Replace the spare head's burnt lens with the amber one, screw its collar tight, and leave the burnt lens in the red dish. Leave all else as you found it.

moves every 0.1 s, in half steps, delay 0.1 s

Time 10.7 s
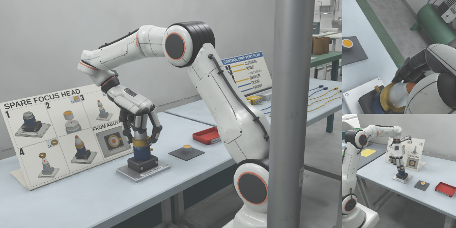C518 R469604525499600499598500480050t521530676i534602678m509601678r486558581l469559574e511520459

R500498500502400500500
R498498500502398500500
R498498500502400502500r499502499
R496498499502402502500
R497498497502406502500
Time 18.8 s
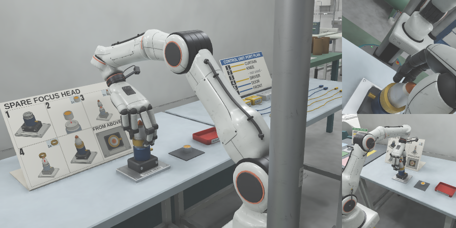C518 R469603525500600500564500423070t522521677i534612678m509612678r486558594l469556585e510527470

R502500498500496500500t500511500i500488500m500488500
R502498498500490500500t500510500i500501500m500494500
R500498500500482500500t500503499i499497499m500498499r500500499
R500498500500464500500t501514497i499492498m500493497r500500496l501500497
R502498498500444500500t501524494i498485497m500487495l501501496
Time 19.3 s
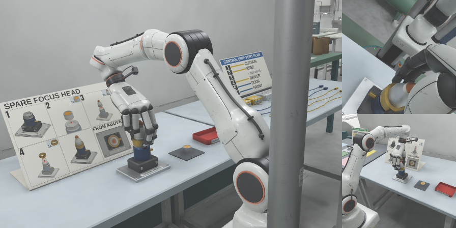C518 R469604525500600500570500429052t522530677i534605678m509603679r486558594l469556585e510527469

R500498498500422500500t501526493i498484497m500486495r500500496
R500496498500404500500t501527493i498483497m500484495r500500496l501501496
R500496498500396500500r500500496
R500496498502396500500r500501496l501501497
R500496498502396500500r500501496l500501497
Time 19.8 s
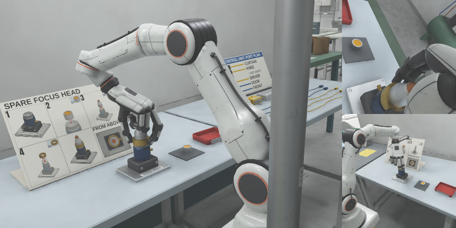C518 R469604525499600499600500496049t522532676i534603678m508602678r486558587l470557578e512518456

R500496498502394500500
R498496498502394500500r500501496l500501497
R498496498502396502500
R498498498502400502500r499501497l500501497
R501498496502406502500
